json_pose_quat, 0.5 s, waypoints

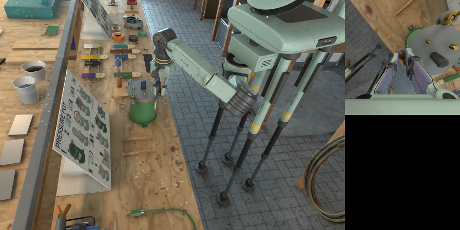R 604 -47 186, 0 0 -100, 64 -77 0, 15. Base. Camera 1034 755 879, -40 -62 -67, -88 46 10
{"arm": {"position": [0.604, -0.047, 0.186], "rotation": [0.001, 0.941, 0.339, 0.001], "gripper": 0.015}, "base": [0.000, 0.000, 0.000]}

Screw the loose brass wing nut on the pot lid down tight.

{"arm": {"position": [0.605, -0.047, 0.186], "rotation": [0.001, 0.979, -0.202, 0.000], "gripper": 0.011}}
